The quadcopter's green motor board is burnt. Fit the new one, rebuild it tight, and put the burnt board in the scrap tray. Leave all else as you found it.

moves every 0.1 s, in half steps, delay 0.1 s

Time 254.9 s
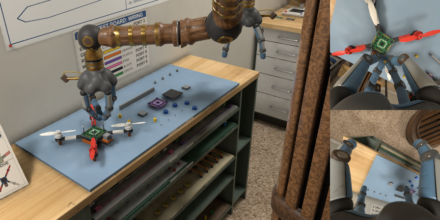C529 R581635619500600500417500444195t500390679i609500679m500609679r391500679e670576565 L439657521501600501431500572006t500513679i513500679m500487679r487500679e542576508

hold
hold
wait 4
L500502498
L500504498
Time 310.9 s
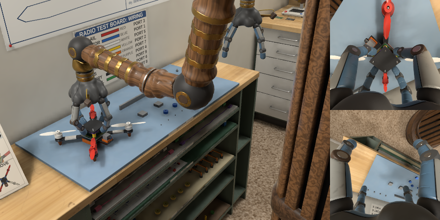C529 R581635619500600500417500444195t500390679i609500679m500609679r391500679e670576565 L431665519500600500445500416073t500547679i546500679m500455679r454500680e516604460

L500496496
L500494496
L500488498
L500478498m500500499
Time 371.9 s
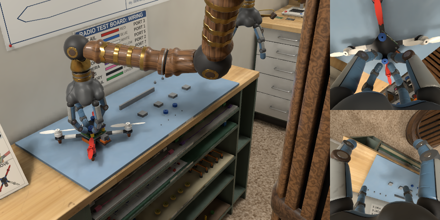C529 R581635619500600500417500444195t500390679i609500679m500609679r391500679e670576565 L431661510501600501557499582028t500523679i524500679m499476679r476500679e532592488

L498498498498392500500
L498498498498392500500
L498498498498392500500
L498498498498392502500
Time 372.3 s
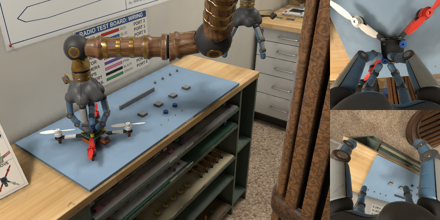C529 R581635619500600500417500444195t500390679i609500679m500609679r391500679e670576565 L431661510501600501478499597028t500523679i524500679m499476679r476500679e533581503

L498498498498392502500
L498498496498392500500
L498496496498392500500
L496496498498392500500
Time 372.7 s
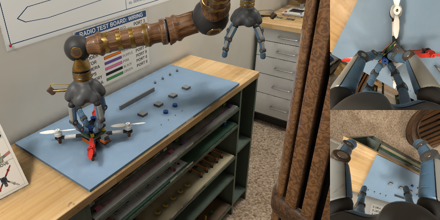C529 R581635619500600500417500444195t500390679i609500679m500609679r391500679e670576565 L431661510501600501419500558028t500523679i524500679m499476679r476500679e532571513

L496498498498396500500t500499500i499500500m501501500r503500499
L498498498498428500500t500495500i495500500m501504500r506500499e481454532
L498498498500468502500r506500500e486468521
L498498496500490502500t500495500i495500500m500505500r505500500e489476515
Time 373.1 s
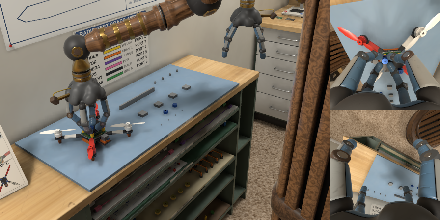C529 R581635619500600500417500444195t500390679i609500679m500609679r391500679e670576565 L431661510501600501400501499024t500521679i521500679m500477679r479500679e528559522

Lt500495500i495500500m500505500r505500500e487480511
Lt500500499i497500500m500505500r501500500
Lt500498499i498500499m500501499r502500499
Lt500495497i493500496m500505496r507500496
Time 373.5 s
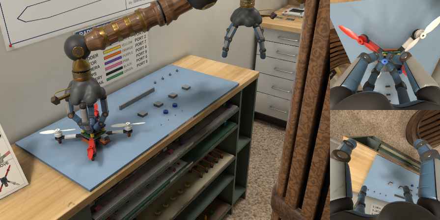C529 R581635619500600500417500444195t500390679i609500679m500609679r391500679e670576565 L430661510500600501400500496018t500519679i519500680m500481680r481500680e527554525

Lt500492497i489500494m500509495r512500494
L500498498500504500500t500493497i491500495m500508496r510500495
L500498498500538500500t500494497
L500500498500580500500
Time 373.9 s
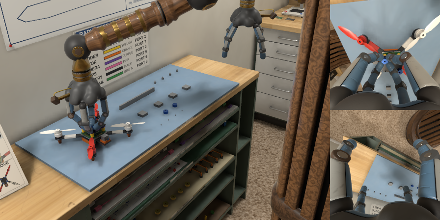C529 R581635619500600500417500444195t500390679i609500679m500609679r391500679e670576565 L430661510500600500400500508016t500517679i518499679m500481678r482500679e528556523

L500500496500602500500t500494497i490502495m501509496r510500495
L500500496500608500500t500493497m501510495r512499494
L500500496502608500500t500493496i488503494m502511494r513498493
L500500498502608500500t500492496
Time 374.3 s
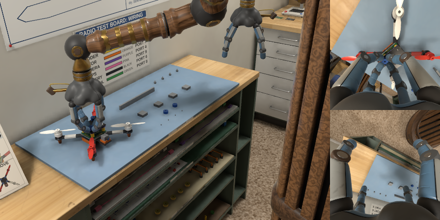C529 R581635619500600500417500444195t500390679i609500679m500609679r391500679e670576565 L431661510500600499429500570015t500517679i517499679m499482678r483501679e531565517

L500500496502608500500
L500500496502608500500
L500500496502608498500
L500500496502608498500
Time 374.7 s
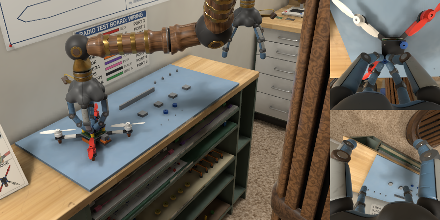C529 R581635619500600500417500444195t500390679i609500679m500609679r391500679e670576565 L431661510500600500504500600015t500517679i517499679m500482678r483501679e534579505

L500500496502608500500
L498500496502608500500
L498500496502608500500
L500500496502608498500e480540438
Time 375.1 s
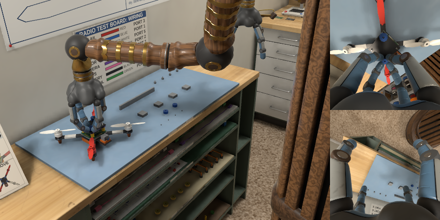C529 R581635619500600500417500444195t500390679i609500679m500609679r391500679e670576565 L431661510500600500576500565015t500517679i517499679m500482678r483501679e533591491

L500500496502608498500
L498500496502608500500
L498500496502608500500
L498500496502608500500i488503494r512497494e474518453
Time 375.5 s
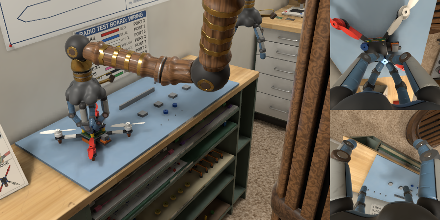C529 R581635619500600500417500444195t500390679i609500679m500609679r391500679e670576565 L431661510500600500598500478015t500516679i517499679m500482678r483500679e527601472

L498500496502608500500
L498500496502608500500
L498500498500606500500
L498500498500604500500e482506482
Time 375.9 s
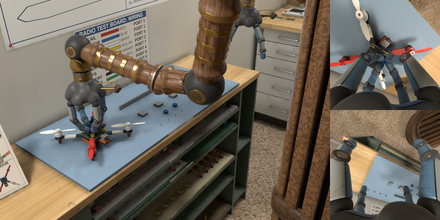C529 R581635619500600500417500444195t500390679i609500679m500609679r391500679e670576565 L431661510500600500550500414015t500516679i517499679m500482678r483500679e523604462

L498500498502602498500
L498500498502598500500
L500500498502598500500
L500500498502598500500
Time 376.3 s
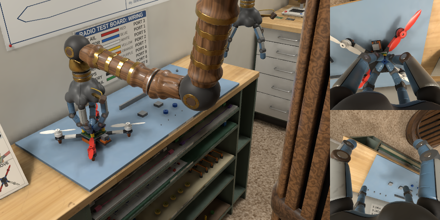C529 R581635619500600500417500444195t500390679i609500679m500609679r391500679e670576565 L431661510500600500476500403015t500516679i517500679m500482678r483500679e520605458

L500500498500598500500e492500495
L500500498500598500500
L500500498502598500500
L500500498502598500500
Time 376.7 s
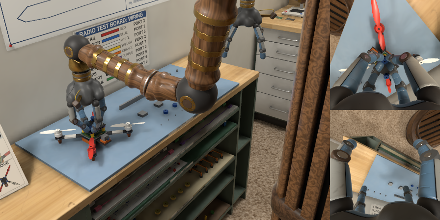C529 R581635619500600500417500444195t500390679i609500679m500609679r391500679e670576565 L430661510501600500417501445015t500516679i517500679m500482678r483500679e518606455

L500500498502598500500
L500500498502598500500e496500500
L500500498502598502500t500493496i489503494m502509495r511498494
L500498498500572502500t500497498i495501497m501504498r505499497
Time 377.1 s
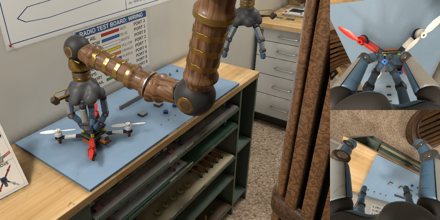C529 R581635619500600500417500444195t500390679i609500679m500609679r391500679e670576565 L430661510500600500401500516015t500516679i517500679m500482678r483500679e517606453

L500498496500534500500t500501500i501500500m499500500r499500500
Lt500501500m500499500r499500500
L500498498500502500500t500502500i502500500m500498500r498500500
Lt500502500i502500500m501498500r498500500
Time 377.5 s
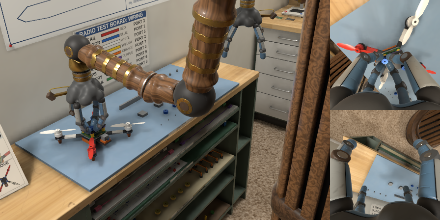C529 R581635619500600500417500444195t500390679i609500679m500609679r391500679e670576565 L431661510500600500405500532019t500519679i519500679m500480679r481500679e516606453

Lt500504500i504500500m500496500r497500500
Lt500504500i504500500m500496500r496500500
Lm500498500
L500498496502488500500t500502500
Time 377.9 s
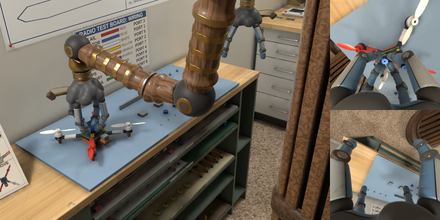C529 R581635619500600500417500444195t500390679i609500679m500609679r391500679e670576565 L431661510500600500405500532027t500523679i523500679m500477678r477500679e516606453

L500498496502450500500
L500500498500416500500
L500500498500404500500
L500500498500402498500e506494521
